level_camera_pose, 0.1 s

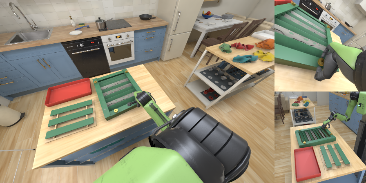R -1 610 375, 0 100 0, -19 0 98, 23, tips 16 20 106, 16 74 108, 7 43 74, -10 40 66. Base. Head -35 52. Camera 650, 0 79 62, 100 0 0
R500652344500600500481500598023t500500500i500500500m500500500r500500500 B500500500 E500500

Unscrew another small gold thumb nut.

R500648344500600500482500598023m500500501
